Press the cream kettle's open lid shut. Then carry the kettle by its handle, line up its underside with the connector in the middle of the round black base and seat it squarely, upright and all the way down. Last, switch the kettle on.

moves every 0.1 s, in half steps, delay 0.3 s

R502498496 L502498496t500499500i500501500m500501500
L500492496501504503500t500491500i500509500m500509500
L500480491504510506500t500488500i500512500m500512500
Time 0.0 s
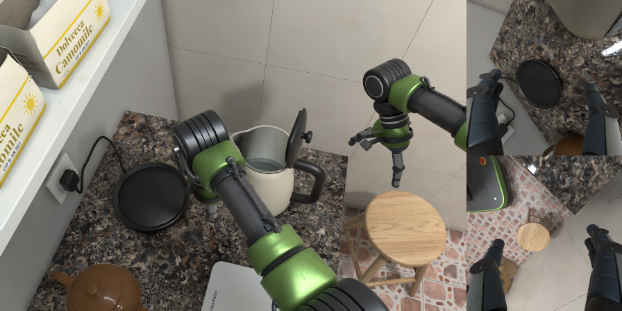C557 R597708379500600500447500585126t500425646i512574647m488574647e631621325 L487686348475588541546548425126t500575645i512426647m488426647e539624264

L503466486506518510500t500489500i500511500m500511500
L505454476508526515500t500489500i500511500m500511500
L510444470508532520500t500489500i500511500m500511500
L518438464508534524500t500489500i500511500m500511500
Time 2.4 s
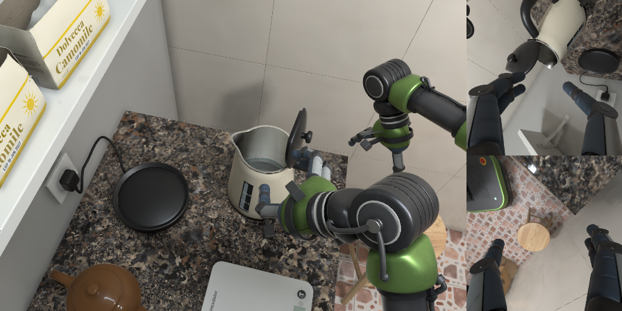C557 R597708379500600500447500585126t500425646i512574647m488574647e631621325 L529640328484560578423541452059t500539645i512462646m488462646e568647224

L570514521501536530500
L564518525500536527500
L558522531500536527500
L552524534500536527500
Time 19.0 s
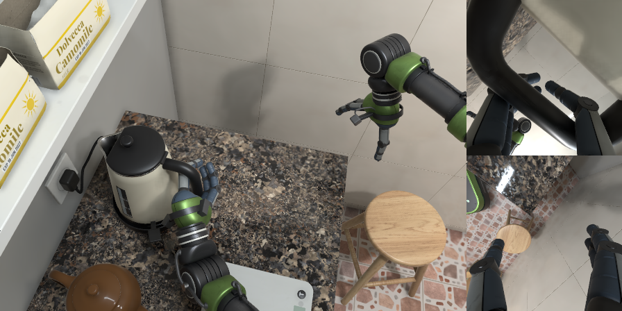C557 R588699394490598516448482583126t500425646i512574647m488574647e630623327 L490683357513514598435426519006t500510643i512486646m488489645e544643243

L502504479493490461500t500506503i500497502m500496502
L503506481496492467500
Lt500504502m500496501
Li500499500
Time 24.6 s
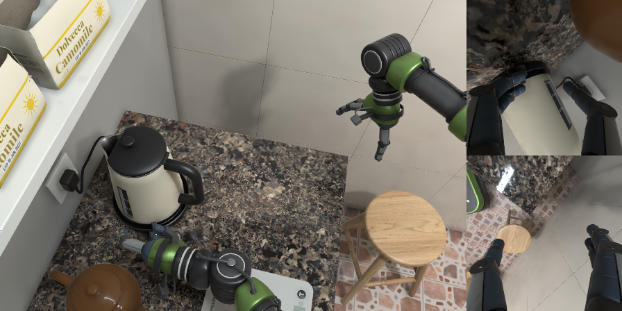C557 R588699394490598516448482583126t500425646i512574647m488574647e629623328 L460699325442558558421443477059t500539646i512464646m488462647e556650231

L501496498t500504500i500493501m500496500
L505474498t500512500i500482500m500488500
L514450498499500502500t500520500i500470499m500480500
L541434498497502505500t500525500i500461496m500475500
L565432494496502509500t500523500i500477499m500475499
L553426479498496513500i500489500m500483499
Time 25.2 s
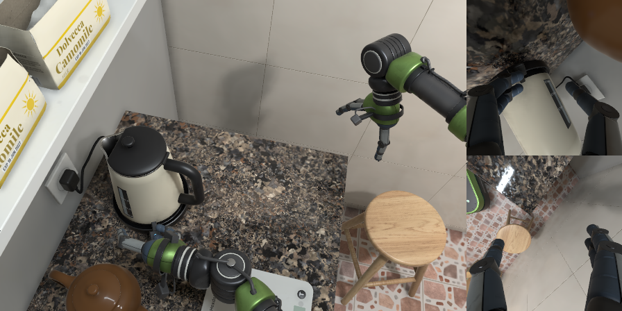C557 R588699394490598516448482583126t500425646i512574647m488574647e629623328 L460697325442558558421443477074t500546646i512455647m488456647e557650231

L521416461501490512500t500509499m500491499
L486420442504486511500i500501501
L471432428504486506500m500499500
L468450429504486506500
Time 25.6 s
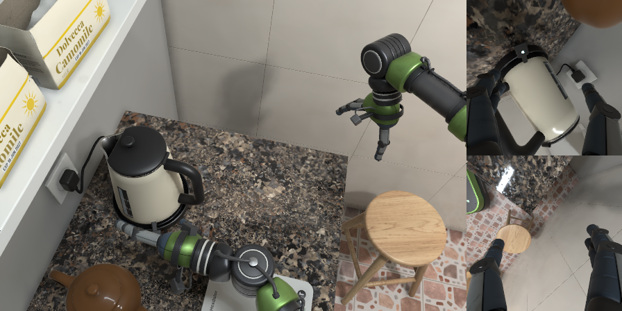C557 R588699394490598516448482583126t500425646i512574647m488574647e629623328 L468683322438555556425438477126t500573646i512425646m488427646e564652223

L476464439503490504500
L487480463
hold
L500496496499498502500
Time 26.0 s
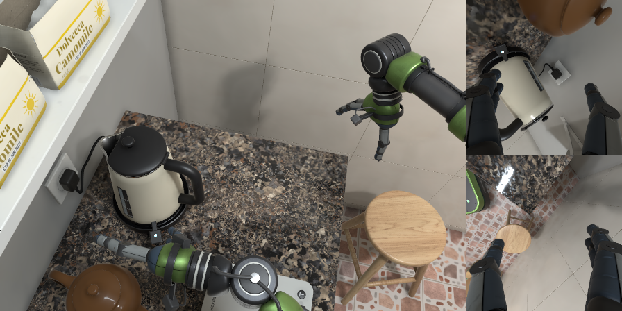C557 R588699394490598516448482583126t500425646i512574647m488574647e629623328 L464674311432552552429436471126t500575645i512426646m488426646e566653219

L501498498
hold
hold
hold
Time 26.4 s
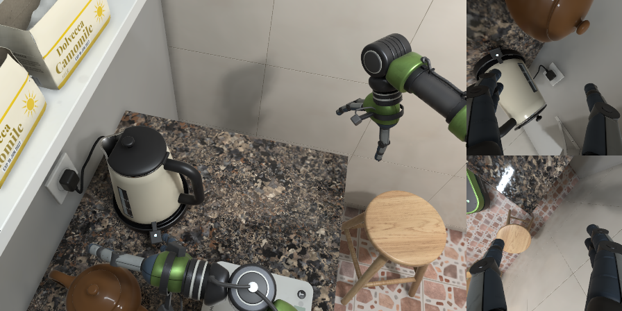C557 R588699394490598516448482583126t500425646i512574647m488574647e629623328 L462672308431551550430436469126t500575645i512426646m488426646e567653217

hold
hold
hold
hold
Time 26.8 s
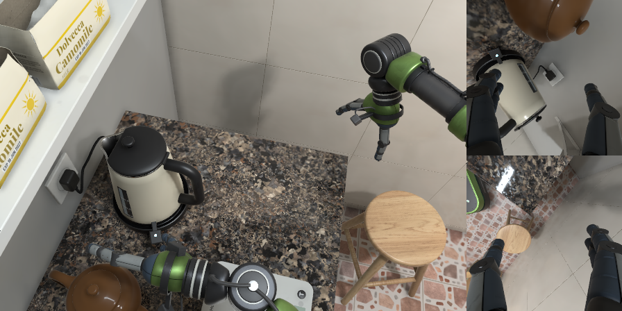C557 R588699394490598516448482583126t500425646i512574647m488574647e629623328 L462672308431551550430436469126t500575645i512426646m488426646e567653217

hold
hold
hold
hold
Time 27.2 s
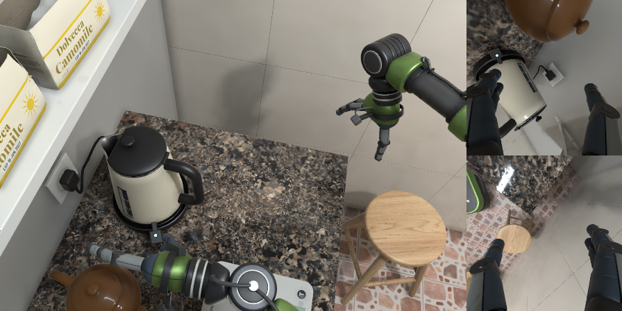C557 R588699394490598516448482583126t500425646i512574647m488574647e629623328 L462672308431551550430436469126t500575645i512426646m488426646e567653217

done
